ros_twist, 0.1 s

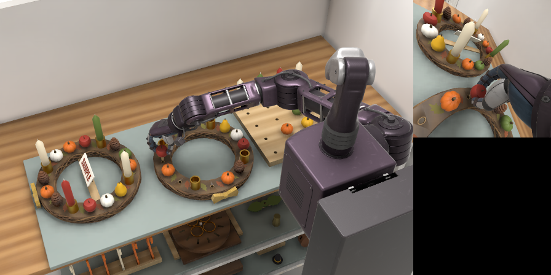R 487 238 958, 0 0 -100, 71 71 0, 27, tips 13 20 104, 19 59 105, 6 59 105, -8 36 47, -18 35 42. Base. Camera -514 516 2074, 64 -27 -72, -40 -92 -1

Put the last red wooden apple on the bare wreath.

twist: {linear: {x: 0.000, y: 0.001, z: -0.024}, angular: {x: 0.00, y: 0.00, z: 0.00}}
gripper: {position: 0.011}
thumb: {thumb_x: -0.001, thumb_y: 0.012, thumb_z: -0.006}
index: {index_x: 0.000, index_y: -0.009, index_z: -0.002}
middle: {middle_x: -0.009, middle_y: -0.014, middle_z: -0.004}
ring: {ring_x: 0.000, ring_y: 0.000, ring_z: 0.000}
little: {little_x: 0.000, little_y: 0.000, little_z: 0.000}
cmd_vel: {linear: {x: 0.000, y: 0.000}, angular: {z: 0.00}}
